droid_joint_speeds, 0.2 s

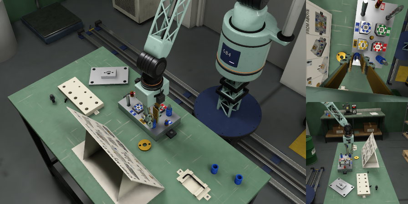R joints -6 45 102 0 33 97, 812 87 89, 0 0 -100, -100 0 0, 27. Torso joints 167. Base. Camera 1390 741 1198, -44 -50 -75, -74 67 -1

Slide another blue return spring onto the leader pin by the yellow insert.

[0.00, 0.00, 0.01, 0.00, -0.02, 0.00, 0.78, 0.000, 0.000, 0.000, 0.00]
